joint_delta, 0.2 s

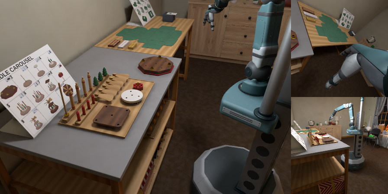R joints 33 0 106 36 1, 490 -264 1022, 0 1 -100, 83 -56 0, 72, tips 15 -12 123, 16 105 124, 6 44 79. Torso joints 474. Base. Camera -214 1114 1486, 56 -61 -56, -74 -67 -1

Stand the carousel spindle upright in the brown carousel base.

Rt500500500i500501500m500499497
